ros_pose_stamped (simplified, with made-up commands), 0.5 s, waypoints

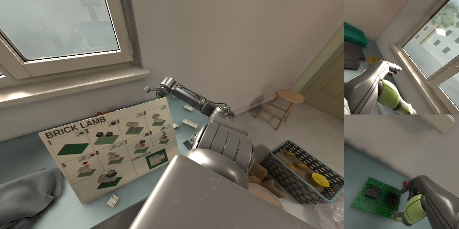R 446 -544 798, 6 7 -100, 76 -65 0, 31, tips 15 15 124, 15 79 126, 6 43 69, -10 41 60, -22 41 54. L 511 203 1087, 62 -77 -12, -78 -62 -2, 96, tips 15 12 123, 21 -106 124, 4 -106 125, -13 -107 122, -28 -104 102. Head -59 44. Camera 64 -72 1284, 37 -62 -70, -86 -52 0
right_pose: {position: {x: 0.4458, y: -0.5444, z: 0.7979}, orientation: {x: -0.908, y: -0.417, z: -0.039, w: 0.019}}
right_gripper: {position: 0.0307}
right_thumb: {thumb_x: 0.0153, thumb_y: 0.0152, thumb_z: 0.1242}
right_index: {index_x: 0.0152, index_y: 0.0786, index_z: 0.1258}
right_middle: {middle_x: 0.0063, middle_y: 0.0432, middle_z: 0.0692}
right_ring: {ring_x: -0.0099, ring_y: 0.0409, ring_z: 0.0602}
right_little: {little_x: -0.0223, little_y: 0.0408, little_z: 0.0539}
left_pose: {position: {x: 0.5107, y: 0.2025, z: 1.0872}, orientation: {x: 0.672, y: -0.331, z: 0.601, w: 0.279}}
left_gripper: {position: 0.0960}
left_thumb: {thumb_x: 0.0150, thumb_y: 0.0120, thumb_z: 0.1231}
left_index: {index_x: 0.0211, index_y: -0.1056, index_z: 0.1242}
left_middle: {middle_x: 0.0040, middle_y: -0.1062, middle_z: 0.1253}
left_ring: {ring_x: -0.0126, ring_y: -0.1069, ring_z: 0.1215}
left_little: {little_x: -0.0282, little_y: -0.1044, little_z: 0.1022}
head: {pan: -1.028, tilt: 0.768}

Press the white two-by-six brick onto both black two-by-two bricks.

right_pose: {position: {x: 0.2900, y: -0.5487, z: 0.7960}, orientation: {x: -0.967, y: -0.174, z: -0.185, w: 0.035}}
right_gripper: {position: 0.0304}
right_thumb: {thumb_x: 0.0153, thumb_y: 0.0154, thumb_z: 0.1243}
right_index: {index_x: 0.0148, index_y: 0.0776, index_z: 0.1259}
right_middle: {middle_x: 0.0063, middle_y: 0.0432, middle_z: 0.0742}
right_ring: {ring_x: -0.0099, ring_y: 0.0407, ring_z: 0.0658}
right_little: {little_x: -0.0213, little_y: 0.0396, little_z: 0.0590}
left_pose: {position: {x: 0.5098, y: 0.2025, z: 1.0875}, orientation: {x: 0.672, y: -0.330, z: 0.602, w: 0.278}}
